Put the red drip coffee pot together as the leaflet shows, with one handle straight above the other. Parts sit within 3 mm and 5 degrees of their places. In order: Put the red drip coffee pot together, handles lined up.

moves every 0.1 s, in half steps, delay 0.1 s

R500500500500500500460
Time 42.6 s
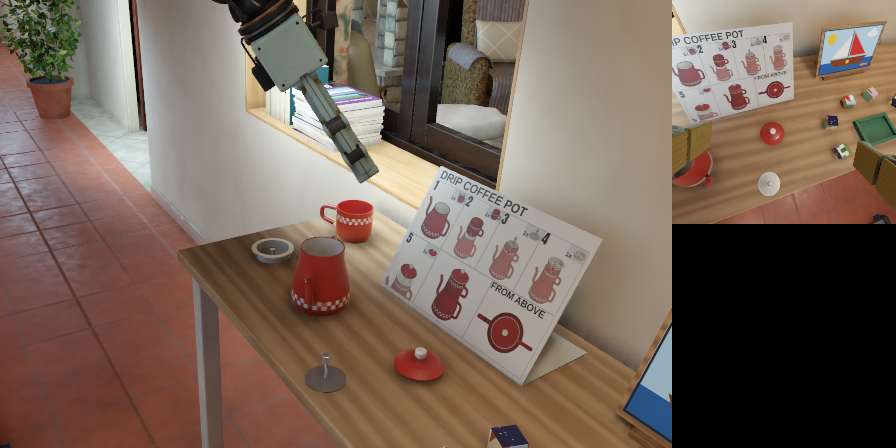C525 R509585496556583503514494401176e371440506

R500508518496490501460
R503522545488474501460
R504534567478458501460
R503540580471444501473
R502540586469436499500
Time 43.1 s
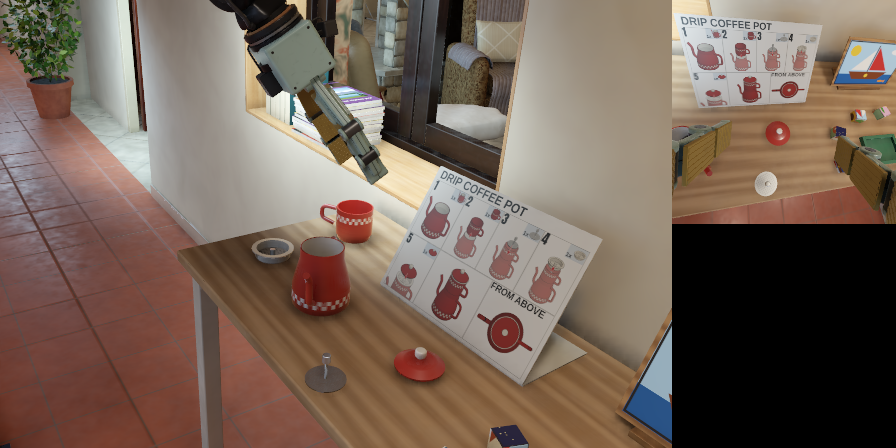C525 R509590506554584506536483408130e374442508

R502540586469434499500
R502540586469434499500
R502540586468432497500
R502540586470432497500
R504540585472434496500
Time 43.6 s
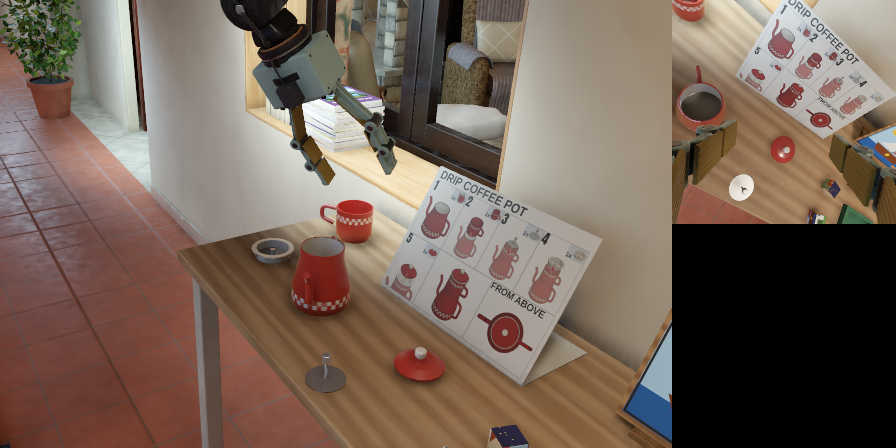C525 R510601529550586511580460455125e382446516

R504538585472434496500
R502540586474434496500
R502540586474432496500
R502540586474432494500
R505540587476432494500
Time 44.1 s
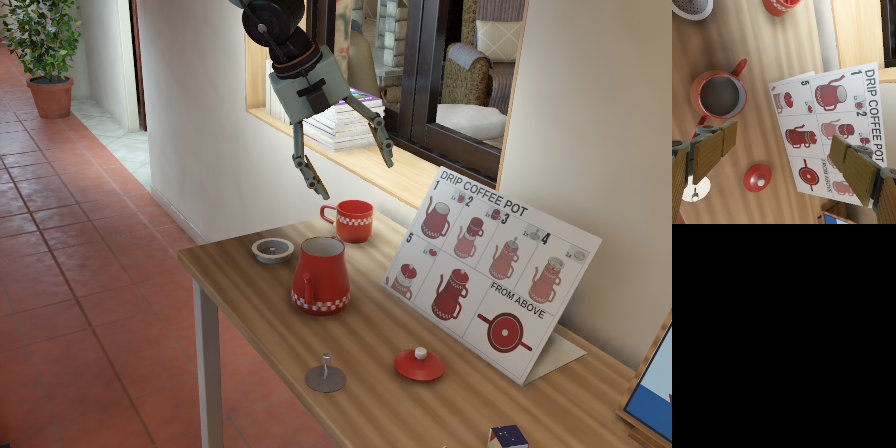C525 R511612552544588517586453521125e392452525

R502540586476432494500
R504540585477432491500
R502540586477432491500
R502540584477432491500
R503540588479432491500
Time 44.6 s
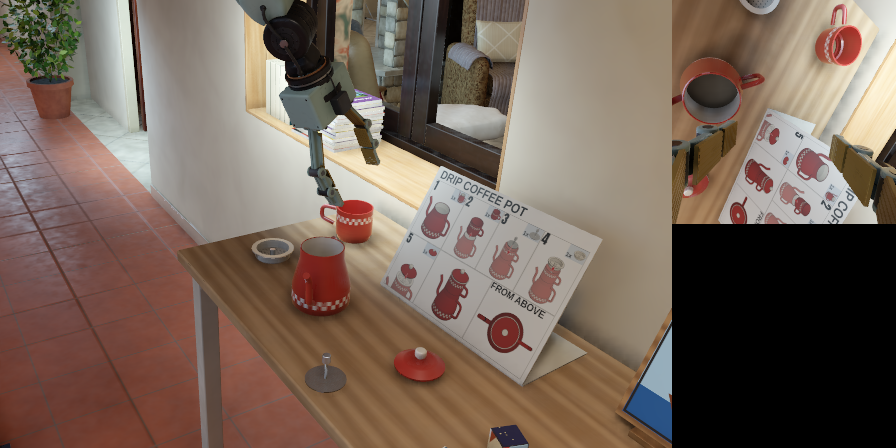C525 R511624574537590521551461577125e401460536

R503540588481432488500
R504542585481432488500
R503538582483438490500
R503534573488450493500
R500524551493468496500
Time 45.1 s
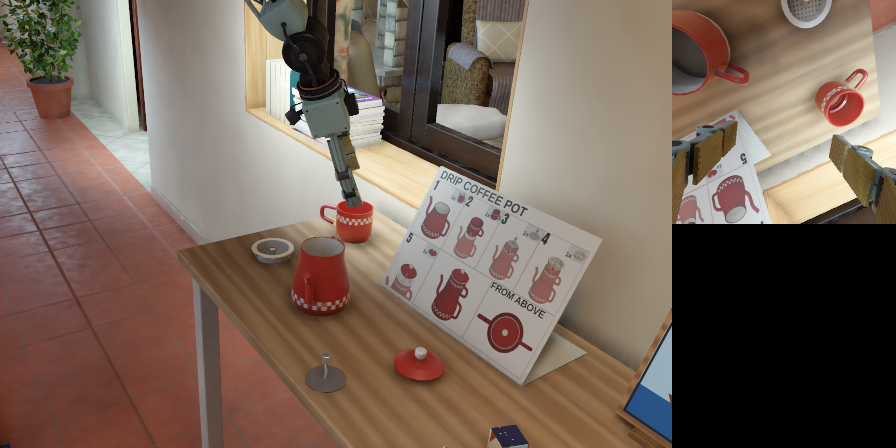C525 R512634597531592524493477597125e409469549

R501510522
hold
hold
R501500504502500500500
R499508529498494499500
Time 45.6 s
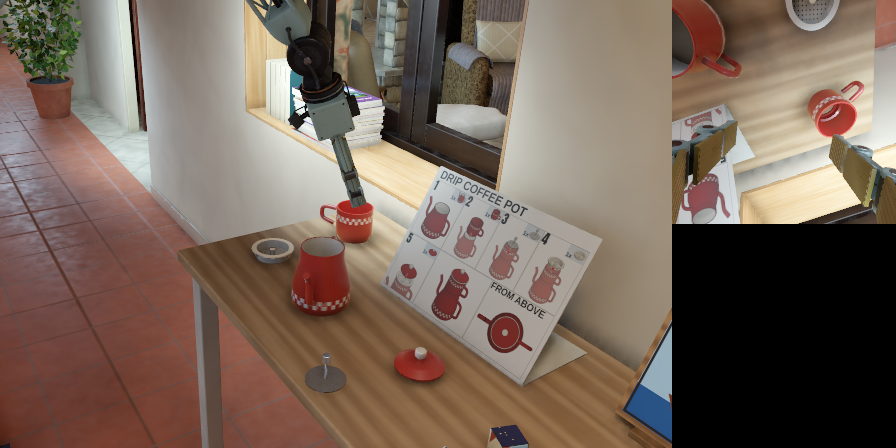C525 R512637601530592525484479596125e411472553

R497520556493490498500
R497534581488484495500
R496538594486478491500
R497544597483478490500
R498548593484478492500
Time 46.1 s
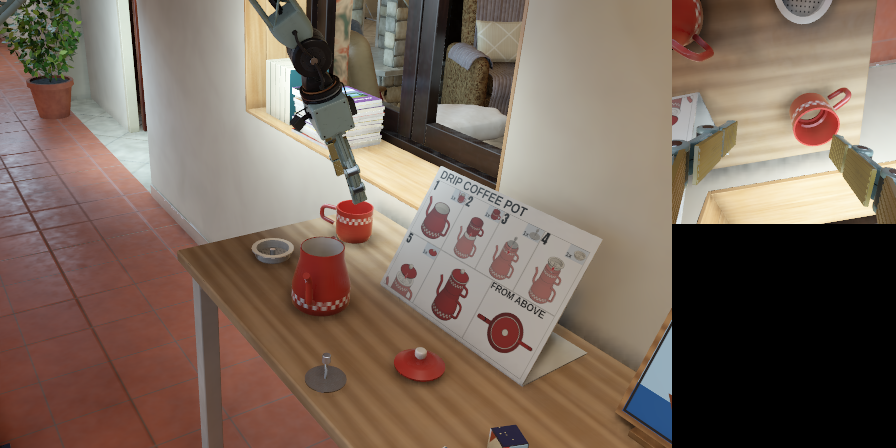C525 R511644619530593521469489594125e413478564

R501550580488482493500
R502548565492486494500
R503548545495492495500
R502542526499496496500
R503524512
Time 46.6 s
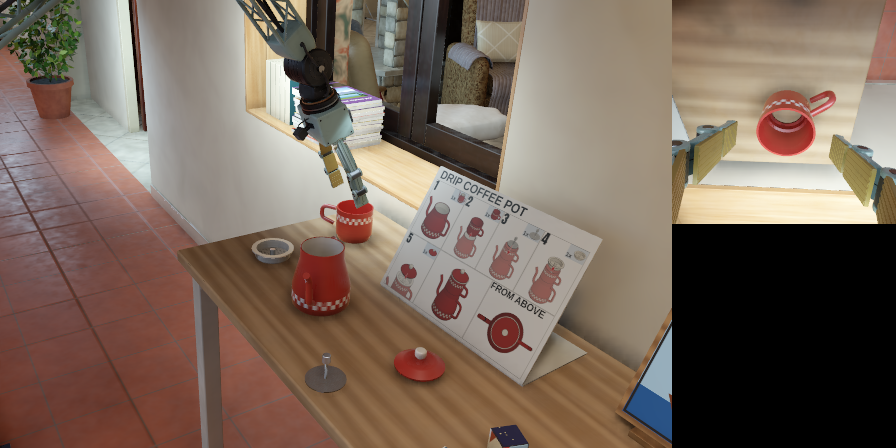C525 R512657637532594515457500590125e415491581

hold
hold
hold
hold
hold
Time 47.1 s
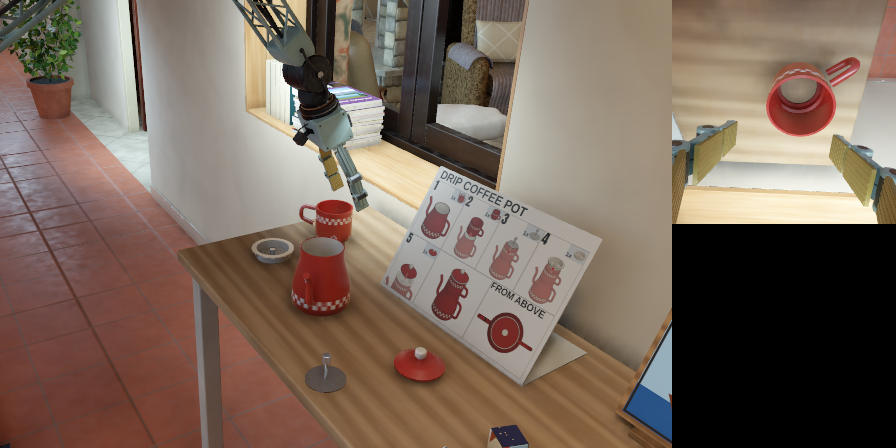C525 R512659637533593516457499590125e416493582

hold
R475492498498498500500
R449484494
R424484492499496502500
R420498493
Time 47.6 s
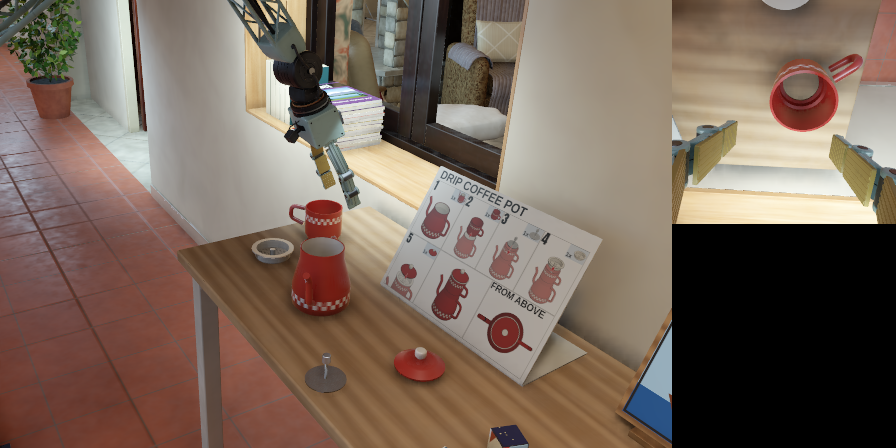C525 R505656637533593516456500590125e413489582

R446530499499496502500
R485556506
R512568507
R514554509
R510534506
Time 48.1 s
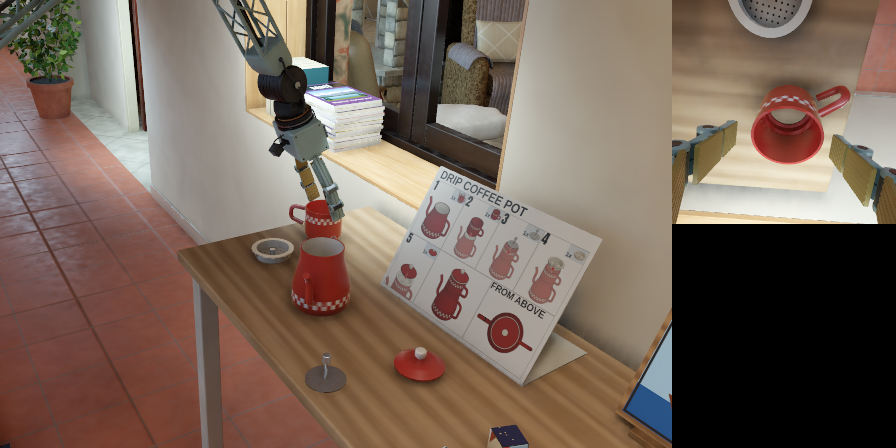C525 R497667637531594516454500589125e413491585

R509528504
R505514503
hold
hold
hold
